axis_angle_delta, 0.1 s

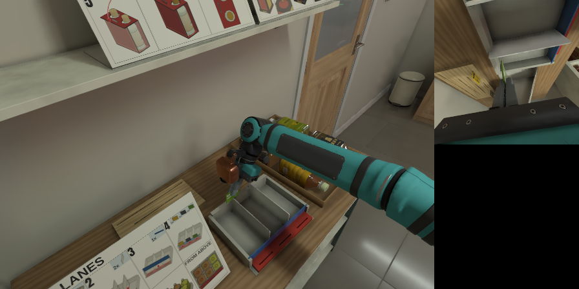R 639 -131 152, 17 48 -86, -95 32 -1, 1. Camera 393 309 769, 43 -65 -63, -86 -50 -7

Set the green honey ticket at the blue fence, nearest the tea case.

position: -8.4 -2.6 -0.2; rotation: -0.80 0.48 -0.37 2.7; gripper: 0.0
